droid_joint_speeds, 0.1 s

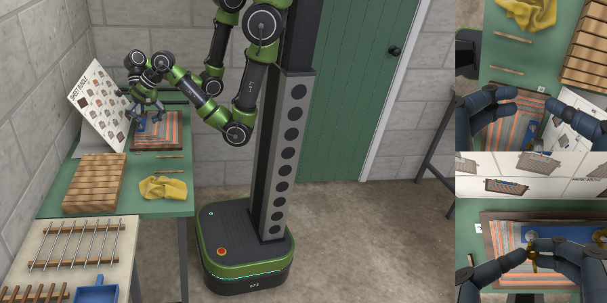R joints -6 5 113 42 -106 114, 474 -111 898, 1 0 -100, -3 -100 0, 7, tips 0 -13 129, 12 11 130, -12 11 131. L joints -27 2 132 -19 -97 -160, 444 76 979, 1 0 -100, 100 3 1, 33, tips 0 25 129, 12 -24 131, -12 -24 130. Torso joints 622. Base. Camera 437 1182 1583, -22 -80 -56, -97 24 5

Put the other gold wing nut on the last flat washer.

[-0.03, 0.00, -0.06, -0.05, 0.03, -0.02, 1.00, 0.000, 0.000, 0.000, 0.000, 0.000, 0.000, 0.000, 0.000, 0.000, 0.00, 0.00, 0.00, 0.00, 0.00, 0.00, 0.74, 0.000, 0.000, 0.000, 0.000, 0.000, 0.000, 0.000, 0.000, 0.000, 0.000, 0.000, 0.000, 0.00]
